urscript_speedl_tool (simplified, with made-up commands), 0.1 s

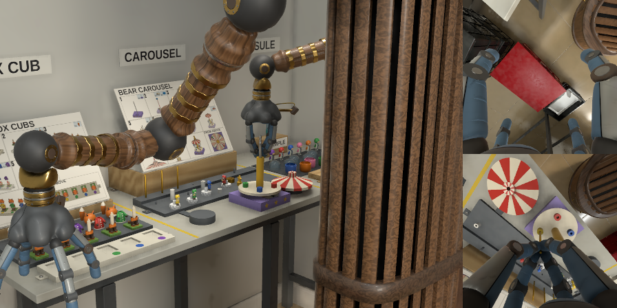R 97 530 2042, -1 100 1, -71 0 -70, 0, tips 0 -9 179, 11 0 179, 0 10 180, -9 0 179. L -372 587 1178, 0 100 0, 76 0 65, 195, tips 0 110 179, 110 0 179, 0 -110 179, -110 0 179. Base. Camera 1487, 0 25 97, 100 0 0

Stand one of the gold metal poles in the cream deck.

right: speedl(in_tool([-0.004, 0.000, 0.014, 0.00, 0.00, 0.00]), a=5)
right: rq_move(255)
right: set_thumb([0.000, 0.000, 0.000])
right: set_index([0.000, 0.000, 0.000])
right: set_middle([0.000, 0.000, 0.000])
right: set_ring([0.000, 0.000, 0.000])
left: speedl(in_tool([0.000, 0.000, 0.000, 0.00, 0.00, 0.00]), a=5)
left: rq_move(0)
left: set_thumb([0.000, 0.000, 0.000])
left: set_index([0.000, 0.000, 0.000])
left: set_middle([0.000, 0.000, 0.000])
left: set_ring([0.000, 0.000, 0.000])
set_base([0.000, 0.000, 0.00])
